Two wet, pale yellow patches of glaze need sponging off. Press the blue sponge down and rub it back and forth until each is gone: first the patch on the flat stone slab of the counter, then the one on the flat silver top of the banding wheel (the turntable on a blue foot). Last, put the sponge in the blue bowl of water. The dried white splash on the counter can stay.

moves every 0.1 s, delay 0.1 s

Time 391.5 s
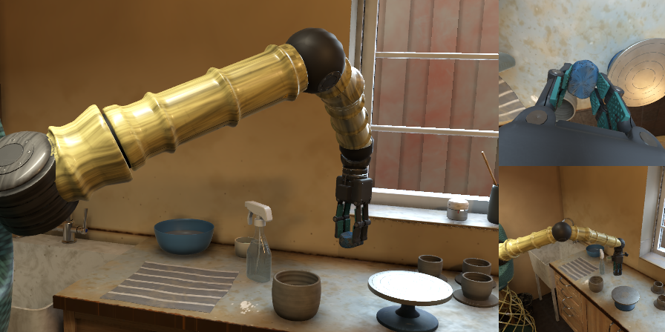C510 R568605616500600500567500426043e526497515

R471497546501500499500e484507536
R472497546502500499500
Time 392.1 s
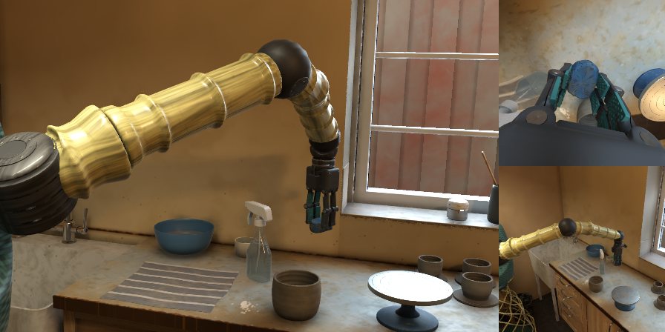C510 R552604644500600502567501426043e516501536

R469498545503500499500e478514532
R469498545503500499500
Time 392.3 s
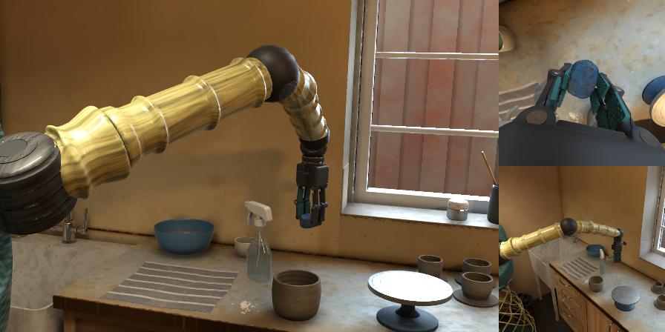C510 R544603657501600504567503426043e508506547

R468499544503500499500
R465499542503500500500
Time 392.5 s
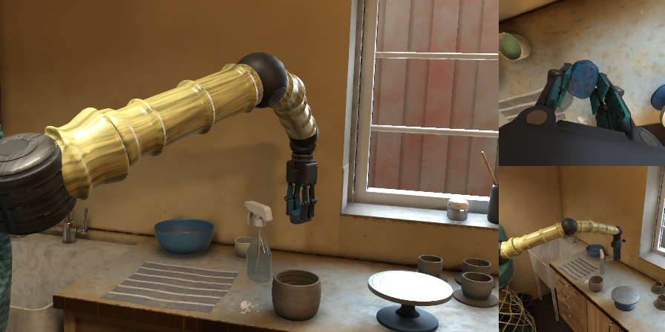C510 R538603667501600506567504426043e503509555

R460499538504500500500
R458499534
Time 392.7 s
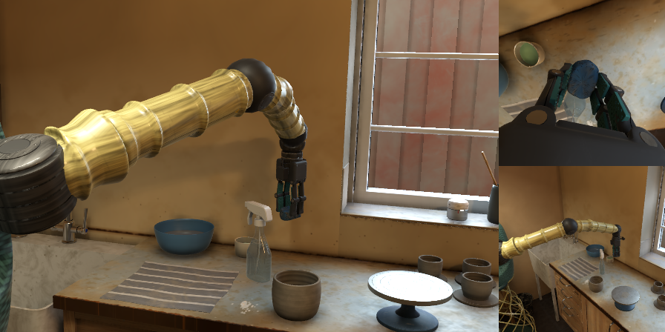C510 R532603674501600508567505426043e500510558

R455499530503500499500e477505519
R452500526503500499500
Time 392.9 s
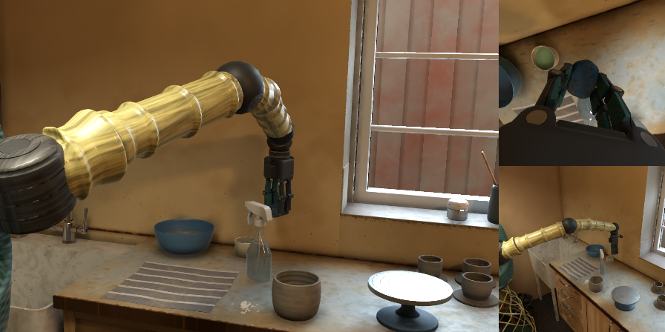C510 R520603683501600510567506426043e491513566

R450501521503500500500
R449500517503500500500
